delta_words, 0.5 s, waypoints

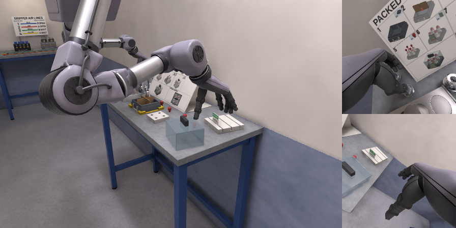R 125 305 721, 0 100 0, 84 0 54, 96, tips 15 -12 123, 26 105 124, 5 106 125, -16 106 122, -40 102 103. L -175 360 1522, 0 100 -1, -84 0 -54, 44, tips 15 -17 124, 23 -76 125, 5 -76 125, -11 -41 66, -27 -38 59. Base. Camera 501, -1 40 92, 100 1 0

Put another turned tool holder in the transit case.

R right 0 L right 18 down 22 away 90 tipaway 0 open 1t500500500i500500500m500500500r500500500l500500500 B500500500
